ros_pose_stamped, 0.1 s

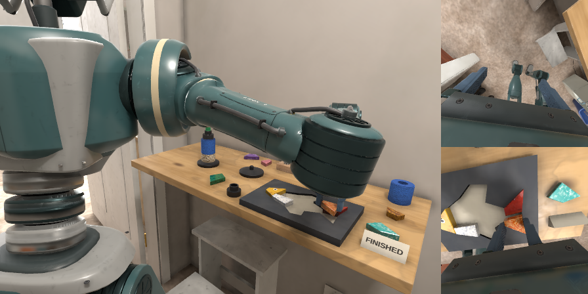R 135 -571 55, 0 0 -100, -54 -84 0, 37. L 340 220 172, 0 0 -100, 4 -100 0, 110. Base. Camera -443 -354 357, 96 8 -28, 9 -100 1
right_pose: {position: {x: 0.1346, y: -0.5714, z: 0.0545}, orientation: {x: -0.959, y: 0.282, z: -0.001, w: 0.002}}
right_gripper: {position: 0.0371}
left_pose: {position: {x: 0.3398, y: 0.2200, z: 0.1723}, orientation: {x: -1.000, y: -0.021, z: 0.000, w: 0.002}}
left_gripper: {position: 0.1100}
base: {forward: 0.0000, left: 0.0000, turn_left: 0.000}

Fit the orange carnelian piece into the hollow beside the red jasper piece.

right_pose: {position: {x: 0.1346, y: -0.5714, z: 0.0525}, orientation: {x: -0.959, y: 0.282, z: -0.001, w: 0.002}}
right_gripper: {position: 0.0297}
